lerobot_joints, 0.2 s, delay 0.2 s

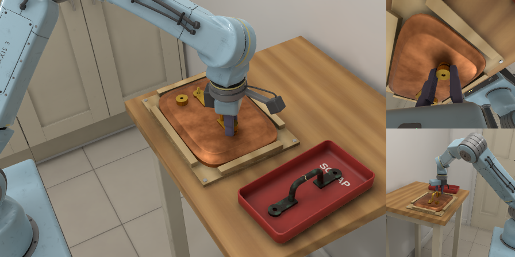R joints -30 43 -66 101 21 77 151, 545 -101 47, 0 0 -100, -66 -75 0, 24. Torso joints 374. Camera 198 -744 709, 29 69 -67, 89 -45 -8
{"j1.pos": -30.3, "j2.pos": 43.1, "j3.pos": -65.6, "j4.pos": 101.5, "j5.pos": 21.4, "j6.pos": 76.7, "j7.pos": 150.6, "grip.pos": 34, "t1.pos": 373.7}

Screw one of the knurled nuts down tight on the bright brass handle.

{"j1.pos": -31.1, "j2.pos": 44.0, "j3.pos": -67.1, "j4.pos": 101.7, "j5.pos": 22.3, "j6.pos": 77.6, "j7.pos": 154.5, "grip.pos": 55, "t1.pos": 373.8}
